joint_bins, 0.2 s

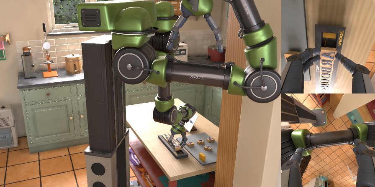R joints -1 78 129 -1 113 1, 263 -215 1634, 0 0 -100, 100 0 0, 126, tips 0 -75 146, 12 74 147, -12 74 147. L joints 75 -1 79 -26 -108 -42, 119 532 871, 1 1 -100, -82 -57 -1, 36, tips 0 27 145, 12 -27 146, -12 -27 146. Torso joints 834. Base. Camera 342 -1084 1791, -26 91 -33, 96 27 -1

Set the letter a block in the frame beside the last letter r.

128 128 128 128 128 128 255 128 128 128 128 128 128 128 128 128 129 129 123 128 131 129 43 128 128 128 128 128 128 128 128 128 128 128 128 128
